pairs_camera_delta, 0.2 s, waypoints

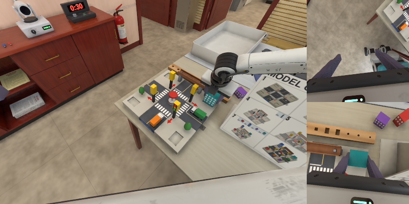R 291 -23 626, 25 35 90, 71 57 -42, 56. L -366 -11 236, 0 60 80, 99 -10 8, 128. Base. Camera 1345, 0 -60 -80

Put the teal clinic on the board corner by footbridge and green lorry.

R: position x=+0 y=+3 z=+4 rotation rx=+0.0 ry=+0.0 rz=+0.0 grip=-4 | L: position x=+0 y=+0 z=+0 | base forward=+0 left=+0 turn_left=+0.0
